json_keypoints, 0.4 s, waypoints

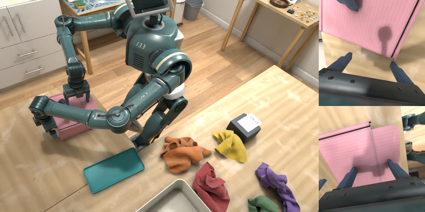R 425 -12 86, 11 -1 -99, -99 -4 -11, 88. L 580 69 88, 2 -27 -96, -8 96 -27, 110. Base. Camera 529 787 985, -39 -51 -76, -86 51 10
{"right": {"points": [411.9, -11.0, 205.7, 478.4, -9.9, 92.3, 371.4, -13.7, 80.6]}, "left": {"points": [577.5, 101.2, 203.2, 574.4, 131.3, 70.1, 585.3, 6.6, 105.2]}, "base": [0.0, 0.0, 0.000]}

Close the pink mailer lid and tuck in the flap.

{"right": {"points": [399.8, -10.7, 194.7, 480.6, -9.5, 90.9, 375.8, -12.1, 65.4]}, "left": {"points": [568.8, 74.5, 173.2, 567.1, 104.8, 40.1, 571.6, -20.3, 75.0]}}
